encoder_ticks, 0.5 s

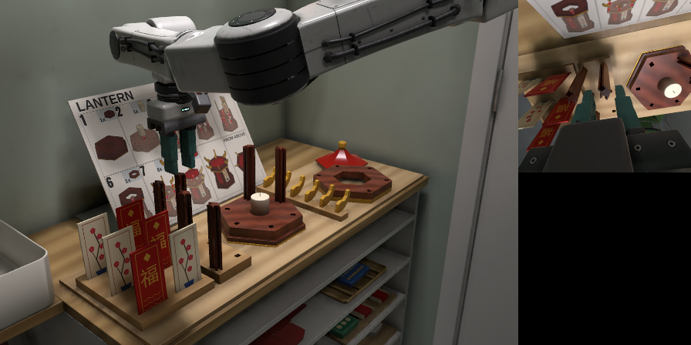R joints -67 73 90 83 -73 -88 -16, 813 194 170, 0 0 -100, 0 -100 0, 30. Torso joints 523. Base. Camera 91 784 527, 62 -69 -38, -75 -66 -1
1287,2883,3072,2988,1213,1050,1868,30,523,0,0,2048

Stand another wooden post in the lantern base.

1290,2850,3088,2964,1241,1076,1881,0,523,0,0,2048
